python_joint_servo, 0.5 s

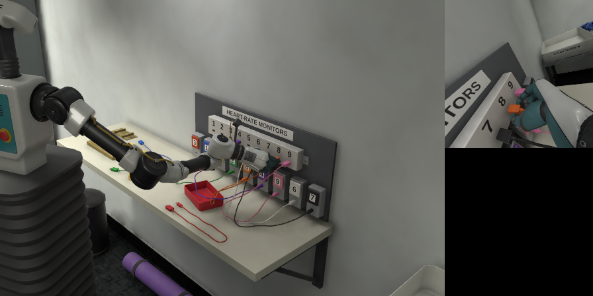R joints 5 53 69 -17 -49 156, 452 -755 1059, 80 -40 -44, -44 -90 0, 10, tips 15 29 125, 16 66 125, 6 43 74, -11 40 66, -21 39 59. Torso joints 444. Base. Camera -1138 -1170 1829, 85 33 -41, 37 -93 1
arm.servo_j([0.083, 0.919, 1.200, -0.291, -0.859, 2.731])
arm.gripper.move(0.010)
arm.move_thumb(0.015, 0.029, 0.125)
arm.move_index(0.016, 0.066, 0.125)
arm.move_middle(0.006, 0.043, 0.074)
arm.move_ring(-0.011, 0.040, 0.066)
arm.move_little(-0.021, 0.039, 0.059)
torso.move(0.444)
base.move(0.000, 0.000, 0.000)

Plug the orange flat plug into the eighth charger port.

arm.gripper.move(0.000)
arm.move_thumb(0.017, 0.053, 0.117)
arm.move_index(0.019, 0.044, 0.118)
arm.move_middle(0.006, 0.043, 0.072)
arm.move_ring(-0.010, 0.040, 0.064)
arm.move_little(-0.021, 0.039, 0.057)
